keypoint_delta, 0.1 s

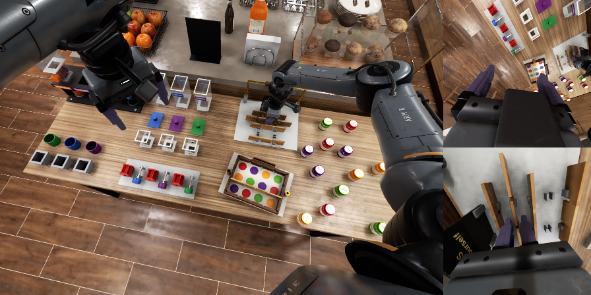R 218 807 497, -1 100 0, -18 -1 -98, 19. L -170 362 248, 0 100 0, 80 0 60, 94. Base. Camera 1606, 0 91 40, 100 0 0

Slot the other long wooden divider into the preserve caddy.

R500500500497500482504500519 L500500500 B500500500
